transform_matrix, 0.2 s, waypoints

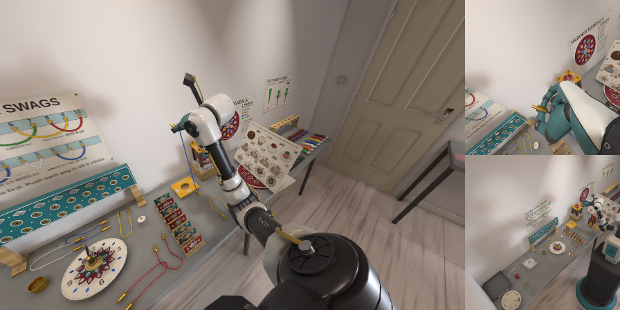R 553 -275 472, 59 62 -52, 65 -74 -16, 2, tips 19 34 106, 20 57 108, 7 45 63, -10 43 56, -22 42 51. Base. Head -45 35. Camera 55 -68 717, 58 -58 -58, -71 -71 0
matrix: 0.484 0.649 0.587 0.553 0.243 -0.744 0.623 -0.275 0.841 -0.159 -0.518 0.472; gripper: 0.002; thumb: 0.019 0.034 0.106; index: 0.020 0.057 0.108; middle: 0.007 0.045 0.063; ring: -0.010 0.043 0.056; little: -0.022 0.042 0.051
base: 0.000 0.000 0.000
head: -0.784 0.610

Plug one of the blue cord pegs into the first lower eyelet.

matrix: 0.485 0.649 0.586 0.554 0.243 -0.744 0.623 -0.274 0.840 -0.160 -0.519 0.471; gripper: 0.000; thumb: 0.020 0.042 0.102; index: 0.021 0.048 0.103; ring: -0.011 0.043 0.056; little: -0.021 0.041 0.051
base: 0.003 0.001 0.054
